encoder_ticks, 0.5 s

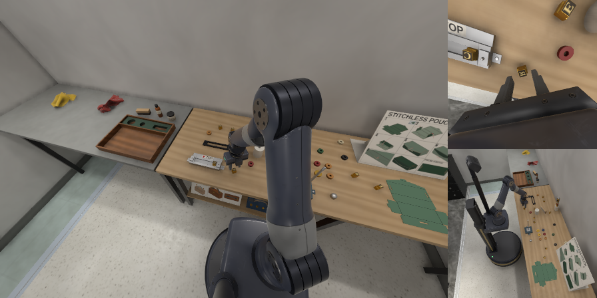R joints -31 43 99 0 37 -3, 414 212 60, 0 0 -100, 55 -83 0, 40. Torso joints 528. Base. Camera 13 172 745, 58 14 -80, 24 -97 0
1698,2542,3174,2051,2472,2013,40,528,0,0,2048

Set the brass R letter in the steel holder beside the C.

1697,2585,3169,2051,2434,2008,40,528,0,0,2048
